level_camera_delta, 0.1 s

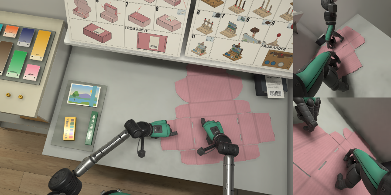R 277 1218 204, 0 100 0, -25 -1 97, 30, tips 16 16 107, 16 78 108, 6 44 75, -10 40 66, -21 39 60. L 83 1206 188, 17 99 1, -98 17 -11, 29, tips 16 -17 107, 16 -77 108, 6 -43 74, -10 -40 66, -21 -39 59. Base. Camera 2018, 0 95 30, 100 0 0

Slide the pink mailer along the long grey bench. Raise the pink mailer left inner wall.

R500514500500500500501t500500500i500500500m500499499r499500500l500499500 L501512500500500500501t500500500i500500500m500500500r500500500l500500500 B500500500
